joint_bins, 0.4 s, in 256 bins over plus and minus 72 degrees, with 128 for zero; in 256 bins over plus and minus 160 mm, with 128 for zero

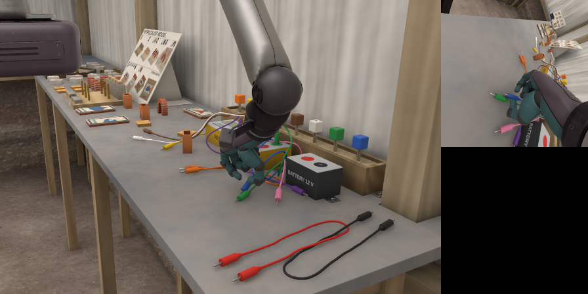R joints 7 79 -39 92 -98 -79 -23, 431 -149 25, 31 6 -95, -27 96 -3, 9, tips 17 30 106, 18 64 107, 6 43 74, -10 40 66, -22 40 59. Torso joints 869. Base. Camera 28 -824 352, 43 85 -31, 89 -45 1

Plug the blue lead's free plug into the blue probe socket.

127 129 130 128 133 133 128 24 128 128 128 128 128 128 128 128 128 128 128 128 128 128 128 128 128 128 128
